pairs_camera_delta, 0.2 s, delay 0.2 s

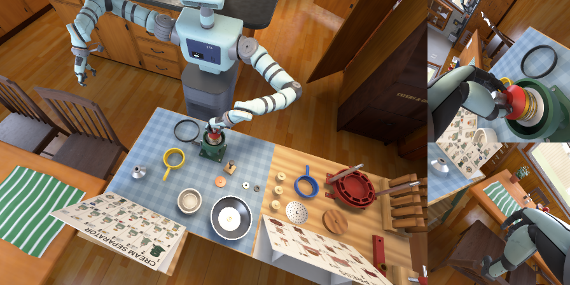R -596 -298 918, -3 46 88, -33 83 -45, 38, tips 13 5 96, 12 74 97, 5 37 62. L 3 -51 888, -10 55 83, 98 18 0, 20, tips 13 -22 104, 21 -55 105, 6 -54 105. Base. Camera 970, 3 -47 -88

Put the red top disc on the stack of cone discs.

R: position x=+0 y=+0 z=+0 grip=-1 thumb thumb_x=+1 thumb_y=+1 thumb_z=-1 index index_x=+0 index_y=+0 index_z=-1 middle middle_x=+0 middle_y=+0 middle_z=+0 | L: position x=-1 y=+3 z=+7 grip=-15 thumb thumb_x=+1 thumb_y=-9 thumb_z=-2 index index_x=-1 index_y=+8 index_z=-2 middle middle_x=-1 middle_y=+3 middle_z=-1 | base forward=+0 left=+0 turn_left=+0.0
